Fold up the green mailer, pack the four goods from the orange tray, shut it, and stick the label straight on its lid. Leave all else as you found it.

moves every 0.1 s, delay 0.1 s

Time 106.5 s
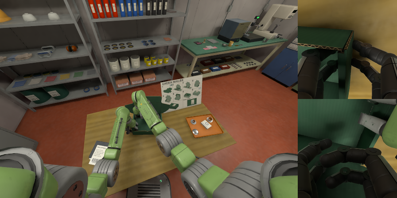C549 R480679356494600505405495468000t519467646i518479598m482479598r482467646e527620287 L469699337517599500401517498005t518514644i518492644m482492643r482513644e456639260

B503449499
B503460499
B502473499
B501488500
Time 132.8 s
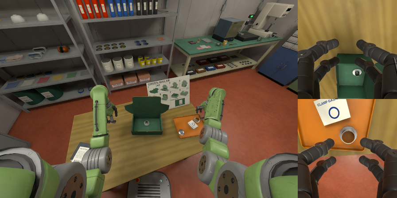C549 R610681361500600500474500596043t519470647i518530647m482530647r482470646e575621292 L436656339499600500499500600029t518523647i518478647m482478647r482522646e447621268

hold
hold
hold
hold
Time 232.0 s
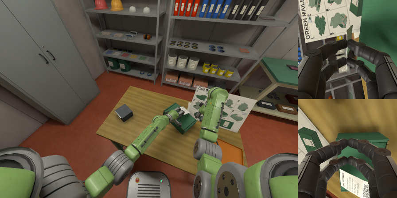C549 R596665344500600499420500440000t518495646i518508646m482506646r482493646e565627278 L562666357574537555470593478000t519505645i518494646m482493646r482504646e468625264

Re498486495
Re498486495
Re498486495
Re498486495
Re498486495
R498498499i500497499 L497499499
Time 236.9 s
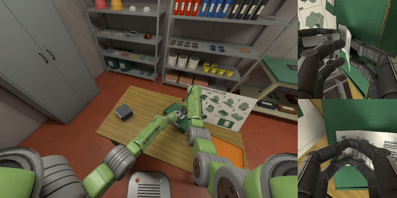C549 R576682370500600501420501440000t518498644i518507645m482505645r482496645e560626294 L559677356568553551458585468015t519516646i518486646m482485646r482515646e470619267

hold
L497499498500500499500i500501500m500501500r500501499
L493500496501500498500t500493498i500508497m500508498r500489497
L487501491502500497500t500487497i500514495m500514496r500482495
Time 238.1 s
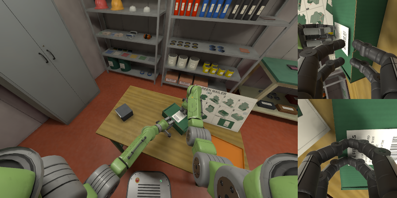C549 R577682370500600501420500440000t518498645i518507645m482504645r482495645e561626294 L543682343572543554466590474018t519518646i518484646m482484646r482516646e456630250

L504534502
L510522507
L514509510
Rt501528480i500458468m500458466r500542466 L514501510
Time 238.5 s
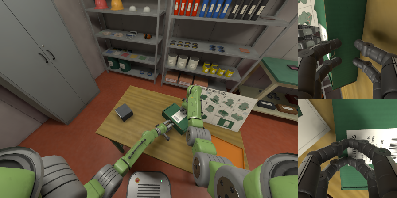C549 R576682370500600501420500440000t518498645i518507645m482504645r482495645e561626294 L546693345573542555467591475021t519519646i518482647m482482647r482518646e459636254

Rt501523485i500465477m500465475r500536475 L510500507
Rt500516490i500473485m500473483r500528483 L507500505i500497501m500497501
Ri500475486m500474485r500528484 Li500496502m500495502
Rt500518490i500473484m500473483r500529482 Li500495502m500494502
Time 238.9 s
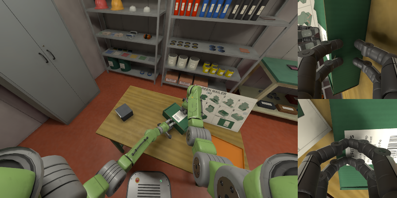C549 R577682370501600501420501440000t518497645i518507645m482504645r482494646e561626295 L548693347573542555467591475018t519519646i518485645m482485645r482518646e461636256

Rt500519489i500472483m500471482r500531481 Li500494503m500493503
Rt500520489i500470482m500470481r500532480 Li500494503m500493503
R496505495t500521488i500469481m500469480r500534479 Li500493503m500492503
R493505492t500522487i500468480m500468479r500535478 Li500493503m500492503
R488505489499499501500t500523486i500466479m500467478r500537476 Li500493503m500491503
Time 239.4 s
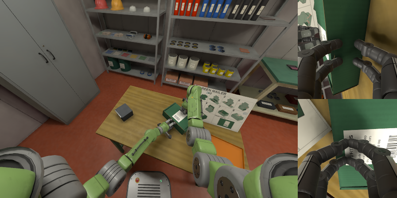C549 R577682370501600502420502440000t518497645i518507645m482502645r482492647e561627294 L548693347573542555467591475019t519519646i518484645m482484645r482518646e460636256

R484506486t500524486i500465478m500468478r500540474 Li500492503
R482507485t500524485i500464476r500545470 Lm500491503
R480508483t500525484i500463475m500476481r500550466 L505500503m500490503
R479510482t501526483i500462474r500555463 Li500491504m500490504
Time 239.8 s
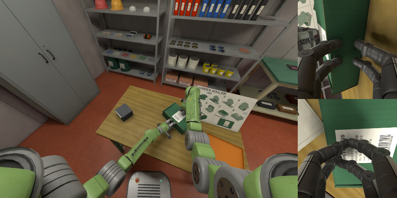C549 R572681367503600504420504440000t518498645i518507646m482482634r482477653e558630289 L548693346573542555467591475019t519519646i518483645m482484645r482518646e460636256

R478510481i500461473m500489491r500560460 Lm500489504
R477510481t500524484i500464475m500495497r500560462 Li500490504
R482508484t500517489i500473483m500500503r500545476 Lm500490503
R485507486t500510493i500482490m500506508r500534484
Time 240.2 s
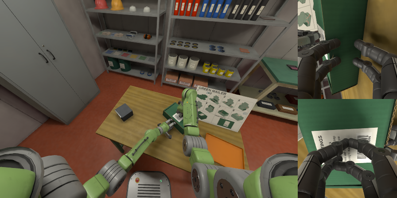C549 R565682362501600503420503440000t518498645i518507646m482484631r482483650e555633285 L549694347573542555467591475023t519519646i518480648m482480647r482518646e461636257

R486507487t500503497i500492496m500513511r500524491
R486508487t500499499i500498499m500515512r500518494 Lm500492502
R486506487i500499499 Li500495501m500493502
R488501489m500503502r500515495
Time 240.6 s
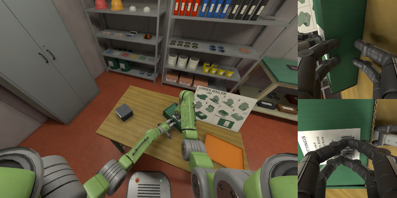C549 R560682357500600502420502440000t518494645i518507646m482501644r482490648e553634280 L548694347572542554466591474024t519519646i518479648m482479648r482518646e461636257

R492494492m500499500r500511497
R497490496r500509497 Li500500499m500496501
R498490497 Li500504498m500499500
R499494498 Li500505498
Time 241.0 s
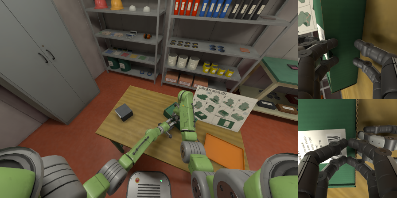C549 R557680355500600501420501440000t518494645i518508646m482504646r482492648e552634279 L549693347572542554466591474026t519519646i518477648m482476649r482518646e461636256

R499497498r500507496 Li500504499m500501499
Ri500497499m500497498 Lm500503499
Lm500505498
Rr500507497
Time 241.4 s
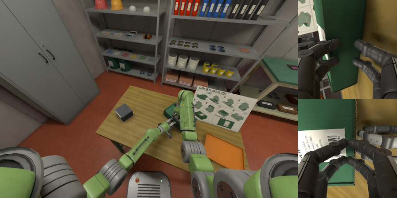C549 R557679355500600501420500439000t518494645i518508646m482505645r482493647e552634279 L549693347572542554466591474022t519519646i518481647m482479647r482518646e461636256

hold
R500495499t500499500i500501500m500500499r500503498 L495499496t500506500i500494500m500495500r500507500
R500486498t500485502i500513502m500515502r500488501 L489499491t500512500i500488500m500489500r500512500
R505480490499500499500t500471502i500528502m500530502r500472501 L480494492t500516500i500484500m500484500r500517500
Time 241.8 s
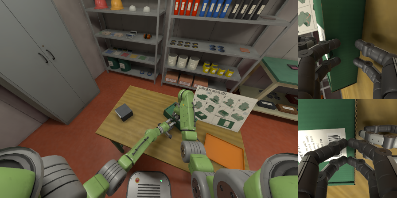C549 R557677354500600501420500440003t518491646i518510646m482508645r482491647e552633279 L547693345572543554466591474032t519524646i518476647m482476647r482524646e459636254

R513478479t500469501i500530501m500532501r500469500e501496498 L473485499t500513500i500486500m500486500r500514500e488493488
R520479470t500480499 L470477508t500508500
R523483465t500492499i500510499m500511499 L472473516
R525486463i500503499r500496499 L474471520
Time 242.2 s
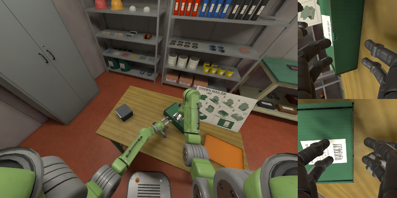C549 R565669344501600500420501439062t518461646i518539647m482538647r482462647e554633272 L536686348573542554466591474058t519537646i518463647m482463647r482537646e455634251

R525486464m500501500r500499500 L475470521
R522488469t500501500i500499500 L478474519
R516490475m500499500r500501500 L482480515
R510494484 L488487509
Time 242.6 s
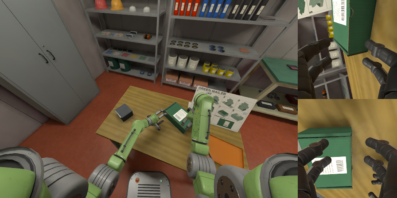C549 R574664331500600500420500439061t518461647i518539647m482539646r482461647e555630262 L527675357573542554466591475059t519538646i518463647m482463647r482537646e454631253

R504497492t500501500i500499500
Rm500499500 L499498500
hold
hold
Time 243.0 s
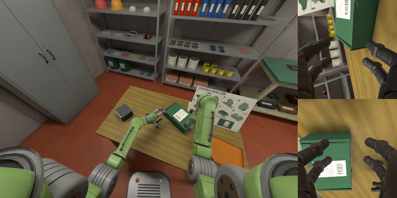C549 R575664330501600500420500439060t518462647i518538647m482538646r482462647e555629260 L525674358572542554466591474059t519538646i518463647m482463647r482537646e454630253

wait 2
L500500499
L501500499
hold
L500499499
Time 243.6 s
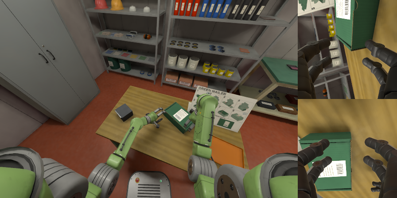C549 R575664330501600500420500439060t518462647i518538647m482538646r482462647e555629261 L526674358572542554466591474059t519538646i518463647m482463647r482537646e454630253

hold
R500499499
hold
hold
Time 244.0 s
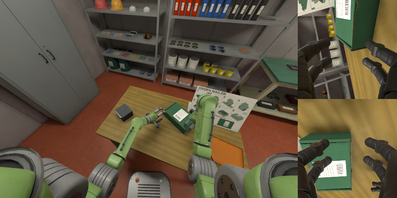C549 R575664330501600500420500439060t518462647i518538647m482538646r482462647e555629261 L526674357572542554466591474059t519538646i518463647m482463647r482537646e454630253

hold
hold
hold
hold
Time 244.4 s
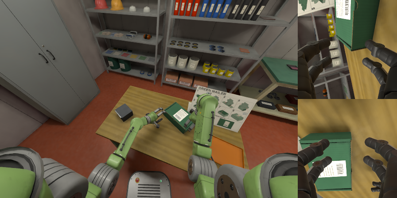C549 R575664330501600500420500439060t518462647i518538647m482538646r482462647e555629261 L526674357572542554466591474059t519538646i518463647m482463647r482537646e454630253

done
